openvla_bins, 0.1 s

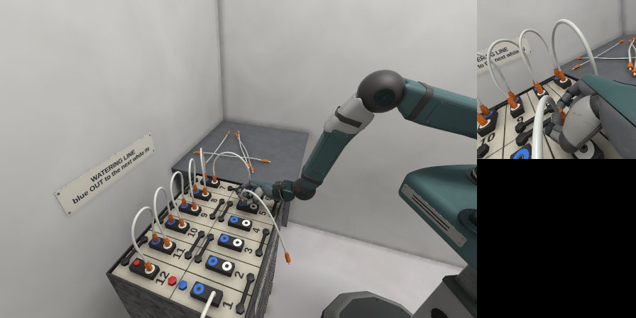R 0 153 826, -81 59 -1, -39 -51 77, 0, tips 19 40 102, 19 56 104, 6 45 63. Base. Camera 1479, -1 -84 -54

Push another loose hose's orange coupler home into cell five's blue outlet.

128 128 128 128 128 128 0 128 128 128 128 128 128 128 128 128 128 128 128
